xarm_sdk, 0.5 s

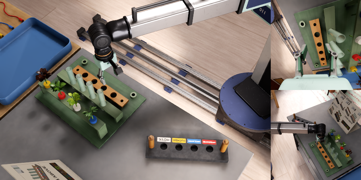R 871 -163 142, -1 6 -100, 99 12 0, 55. Base. Camera 1137 563 1164, -26 -50 -83, -85 53 -5
arm.set_servo_cartesian([870.6, -163.0, 142.3, -179.9, -3.2, 97.0])
arm.set_gripper_position(490)
base.move(0.0, 0.0, 0.0)

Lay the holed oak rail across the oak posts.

arm.set_servo_cartesian([902.8, -231.2, 77.1, -179.9, 0.0, 107.4])
